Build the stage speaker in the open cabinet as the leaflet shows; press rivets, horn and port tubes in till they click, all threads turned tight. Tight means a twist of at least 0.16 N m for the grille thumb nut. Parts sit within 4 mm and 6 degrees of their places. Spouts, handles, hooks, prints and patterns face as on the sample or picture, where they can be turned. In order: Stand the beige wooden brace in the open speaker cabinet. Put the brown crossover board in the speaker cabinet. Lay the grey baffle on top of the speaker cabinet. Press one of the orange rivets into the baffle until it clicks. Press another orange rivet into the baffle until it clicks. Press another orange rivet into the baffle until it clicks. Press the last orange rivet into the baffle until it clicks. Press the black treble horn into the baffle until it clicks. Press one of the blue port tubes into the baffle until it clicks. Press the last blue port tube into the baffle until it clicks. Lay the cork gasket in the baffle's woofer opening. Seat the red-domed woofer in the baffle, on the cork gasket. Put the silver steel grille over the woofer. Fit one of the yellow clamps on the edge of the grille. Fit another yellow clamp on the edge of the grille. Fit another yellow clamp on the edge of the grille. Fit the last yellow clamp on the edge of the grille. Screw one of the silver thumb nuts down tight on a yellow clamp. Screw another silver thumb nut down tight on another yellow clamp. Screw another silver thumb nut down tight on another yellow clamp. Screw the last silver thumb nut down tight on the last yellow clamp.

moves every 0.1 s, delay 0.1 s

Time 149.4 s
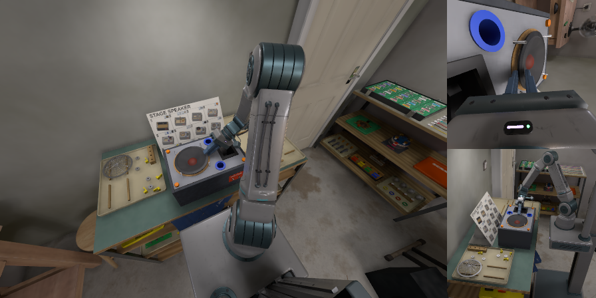C550 R478642361431566469440425472014e524532326

R501501500507500484500
R502501500507500484500
R502501500507500484500
R502500501507500485500
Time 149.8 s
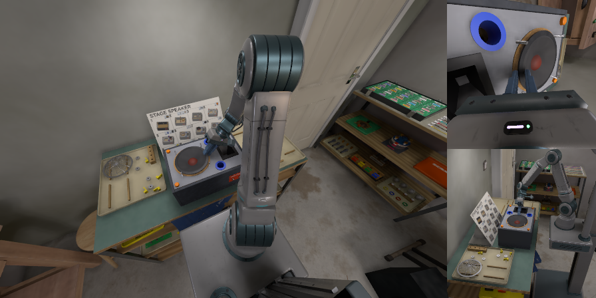C550 R478643361448582477425443466014e519527317

R501500501506500487500
R503501502503500492500
R505501502
R507499503
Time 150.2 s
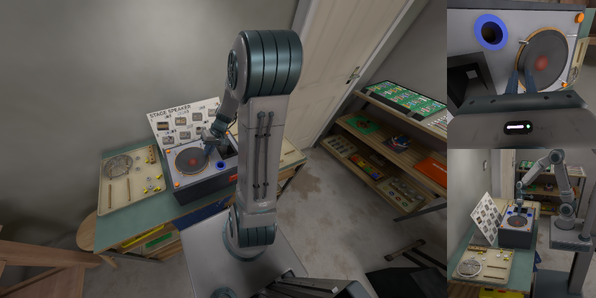C550 R479643361461590482418457462014e516526314

R507499503
R504499502
hold
hold
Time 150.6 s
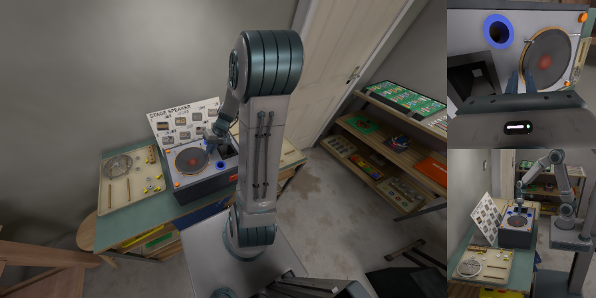C550 R481643362461590482418457462014e517526314

hold
hold
R500497500
R501493500
R499488500502498500500
